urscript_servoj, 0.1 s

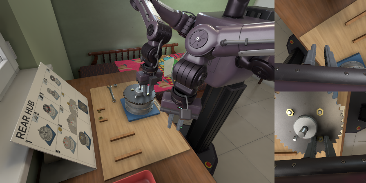R joints 118 17 -109 112 -70 20 92, 394 -18 130, 0 0 -100, -100 -6 0, 18. L joints 142 47 -133 125 -70 26 33, 399 217 168, 0 0 -100, 80 -60 0, 19. Torso joints 665. Base. Camera 633 459 552, -28 -74 -61, -94 34 2
servoj([2.0525, 0.2885, -1.9054, 1.9571, -1.2205, 0.3530, 1.5982]) # right
rq_move(213) # right
servoj([2.4727, 0.8206, -2.3225, 2.1832, -1.2170, 0.4484, 0.5702]) # left
rq_move(211) # left
set_torso([0.665])
set_base([0.000, 0.000, 0.0000])

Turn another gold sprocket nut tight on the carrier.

servoj([2.1036, 0.2716, -1.9555, 1.9725, -1.1586, 0.3805, 1.1454]) # right
servoj([2.4708, 0.8202, -2.3233, 2.1830, -1.2155, 0.4464, 0.5705]) # left
set_base([0.000, 0.000, 0.0001])
